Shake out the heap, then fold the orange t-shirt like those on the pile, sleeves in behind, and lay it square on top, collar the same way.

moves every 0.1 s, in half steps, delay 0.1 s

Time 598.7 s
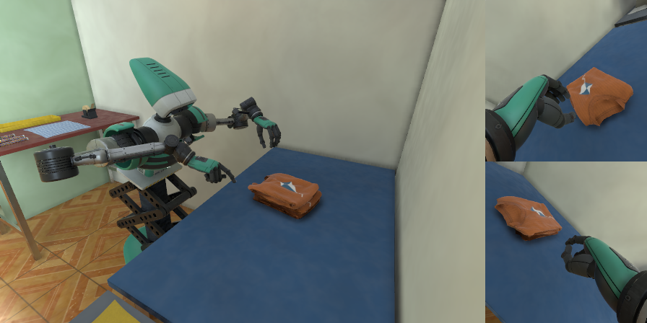C524 R479612451529596495594471484000t533578595i529610621m505540564r490537558l478538554e366574416 L529595513516595473435531569032t515477625i521430625m504429625r488430622l473428609e496596619

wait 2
Lt500505500i500494500m500495500r500494500l500495500
L501500498501502498500t500510500i500489500m500490500r500489500l500492500
L503500495504506497500t500515500i500485500m500485500r500486500l500485500
L508500490504510497500t500517500i500483500m500483500r500484500l500486500
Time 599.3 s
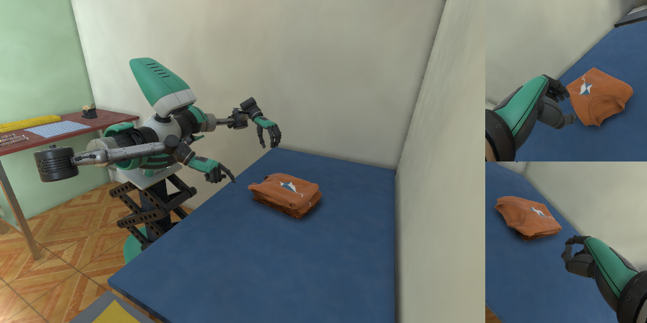C524 R479612451529596495594471484000t533578595i529610621m505540564r490537558l478538554e366574416 L529595513516595473435531569042t515481625i521425625m504425625r488424622l473423609e496596619

L508500489504512497500t500518500i500483500m500483500r500483500l500487498
L512500486506514497500t500518499i500486500m500483500r500482500l500488496
L512500482507518495500t500515498i500486499m500485500r500484500l500489495
L516500479508522493500l500492496
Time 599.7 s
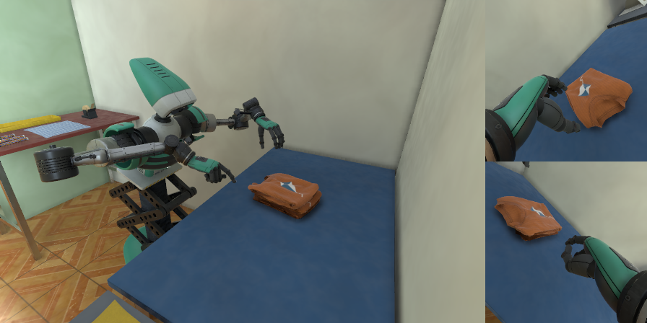C524 R479612451529596495594471484000t533578595i529610621m505540564r490537558l478538554e366574416 L531596510516596475443529577091t515507625i521401626m504400626r488400622l472403606e498596615

L518504476511526492500l499494497
L520504472512528491500
L522506469512530491500
L523508467512530491500
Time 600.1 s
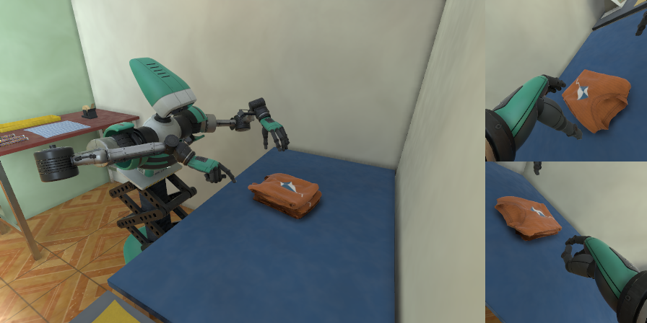C524 R479612451529596495594470484000t533578595i529610621m505540564r490537558l478538554e366574416 L534596506517596479457526586096t515512623i521395624m504393626r488393622l472396603e500596610

L523508467514530492500
L521510466514530492500
L521510466512530491500
L521510466512530491500
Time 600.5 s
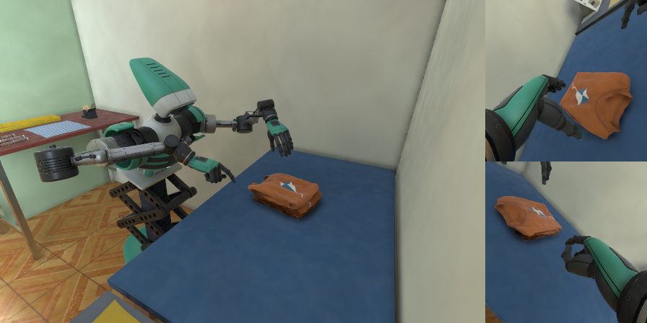C524 R479612451529596495594471484000t533578595i529610621m505540564r490537558l478538554e366574416 L539598500518597484477520595096t515512623i521394624m504393626r488393622l472396602e503596601

L522510464510530490500
L522512464508532489500e507490454
L522514460505532487500
L523514458503532486500
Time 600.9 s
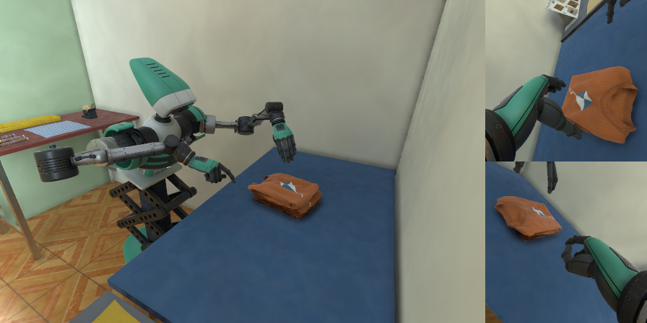C524 R479612451529596495594470484000t533578595i529610621m505540564r490537558l478538554e366574416 L544601491523596487503513599096t515512623i521394624m504393626r488393622l472396602e505594589

L523518453502532488500
L523520453502532488500
L523522453501532487500
L522524455501532485500
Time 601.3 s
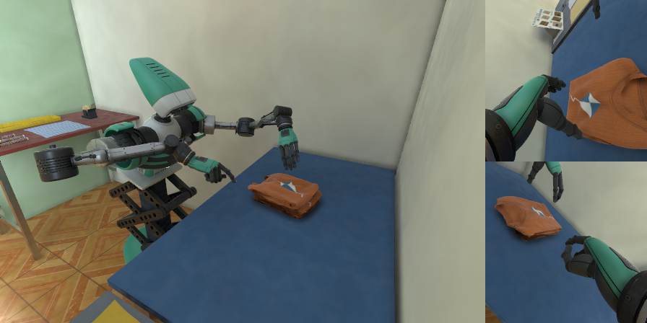C524 R479612451529596495594471484000t533578595i529610621m505540564r490537558l478538554e366574416 L549605482528595483525510596096t515512623i521394624m504393626r488393622l472396602e505594577

L521526457501532485500
L519528460503532486500
L518530467502530488500
L517532473502530488500
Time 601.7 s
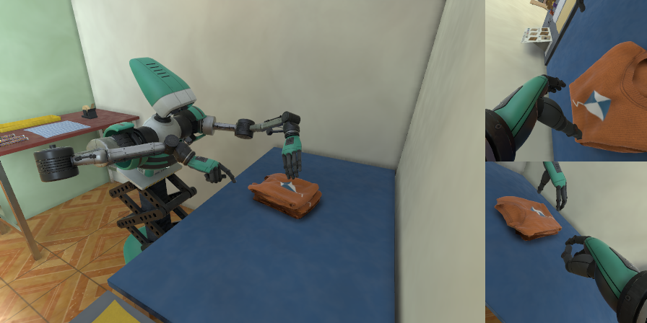C524 R479612451529596495594471484000t533578595i529610621m505540564r490537558l478538554e366574416 L553610474531592478544506589096t515512623i521394624m504393626r488393622l472396602e504593568

L516540479500520491500
L516546484
L512552491
L507548492
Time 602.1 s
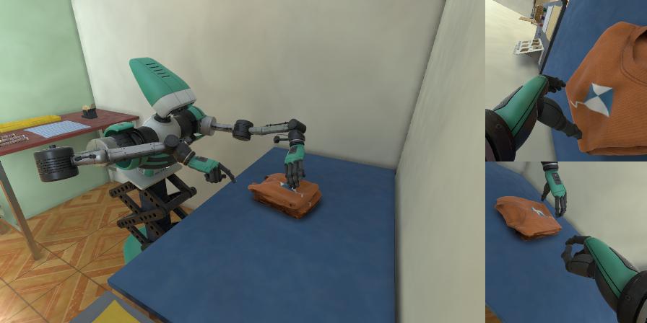C524 R479612451529596495594471484000t533578595i529610621m505540564r490537558l478538554e366574416 L556619469533591474557503582096t515512623i521394624m504393626r488393622l472396602e501593558

L504542497
L501534498
L500528500
L499522502
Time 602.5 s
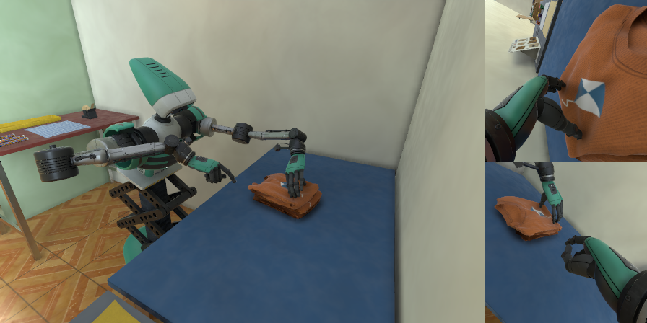C524 R479612451529596495594471484000t533578595i529610621m505540564r490537558l478538554e366574416 L557628468533591474557503582096t515512623i521394624m504393626r488393622l472396602e501597558

L499514502
L500510500
hold
hold
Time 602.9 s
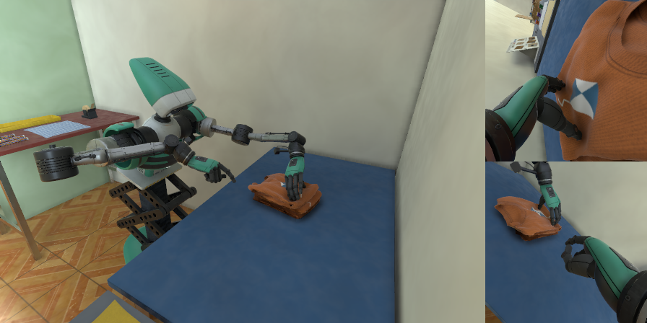C524 R478612451529596495594470484000t533578595i529610621m505540564r490537558l478538554e366574416 L557629468534590474557503582096t514513623i520394624m504393626r488393622l472396602e501598558

Lt502498501i501500500
R500500500
hold
Lt502498501
hold
Lt503498501i502502501
L503506499i502503501
L504504500i501504501
L505504498i501504501
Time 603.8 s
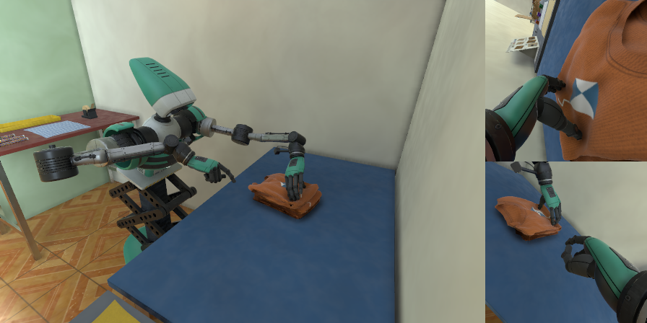C524 R478612451529596495594470484000t533578595i529610621m505540564r490537558l478538554e366574416 L557629468534590474557503582096t515513623i521395624m504393626r488393622l472396602e501597558

L507506499t502497501i500505501
L508506498i500506502
L510506499i500507502
L510506499t500497501i500507502
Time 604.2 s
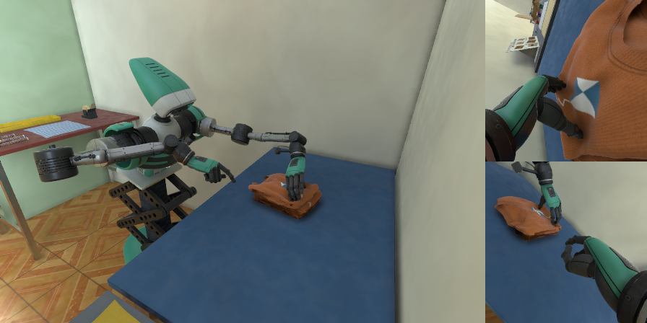C524 R478612451529596495594470484000t533578595i529610621m505540564r490537558l478538554e366574416 L558629468534591474557503582096t517513623i522397625m504393626r488393622l472396602e500596556

Lt499498501i500507502
Li499507502
Lt499498501i499507502
Lt499499500
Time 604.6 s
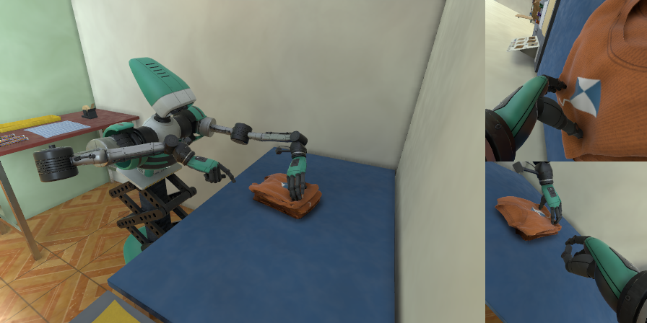C524 R478612451529596495594470484000t533578595i529610621m505540564r490537558l478538554e366574416 L558629468533591474557503582096t516512623i521400626m504393626r488393622l472396602e500595555

Lt498499500
Li500504500
hold
Li500503500
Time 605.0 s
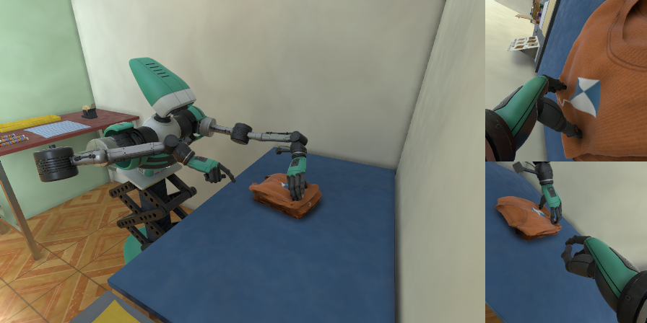C524 R478612451529596495594470484000t533578595i529610621m505540564r490537558l478538554e366574416 L558629468533590474557503582096t515512623i521401626m504393626r488393622l472396602e500595555

Lt500499500
L504506500i500504501
Li500505501
hold
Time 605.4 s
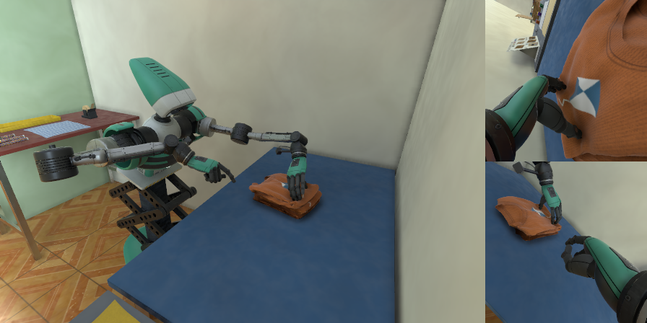C524 R478612451529596495594470484000t533578595i529610621m505540564r490537558l478538554e366574416 L559629468533591474557503582096t515511623i521400625m504393626r488393622l472396602e500595555

Lt501500500i500506502
Li500506502
Li500507502
Lt500499500
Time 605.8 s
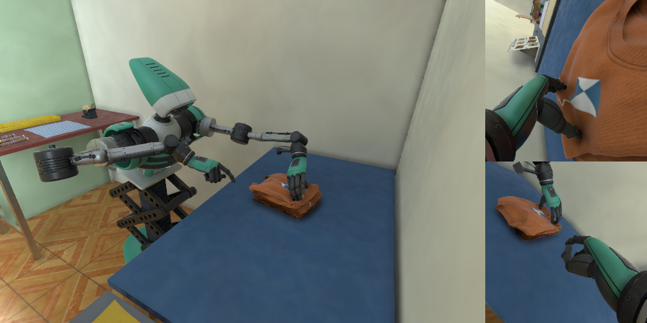C524 R478612451529596495594470484000t533578595i529610621m505540564r490537558l478538554e366574416 L559629467533590473557503582096t515511623i521402627m504393626r488393622l472396602e500595554

Lt500498500i500505501
Lt500497500
Lt501496501i500503501
Li500503500
Li500502500
Li501501500
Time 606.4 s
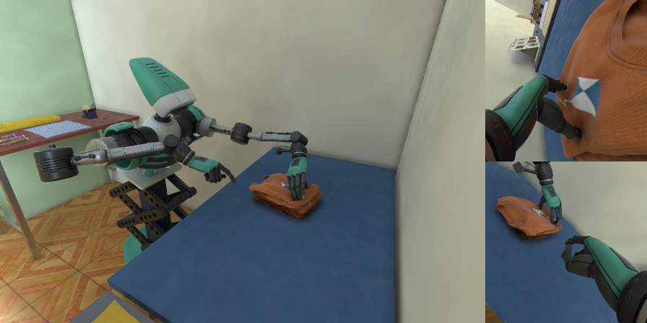C524 R478612451529596495594470484000t533578595i529610621m505540564r490537558l478538554e366574416 L559629468533590473557503582096t515510623i520403627m504393626r488393622l472396602e500595554

Lt501498500i501498499
Li501496498
Li501494498
Li501493498
Li501492498
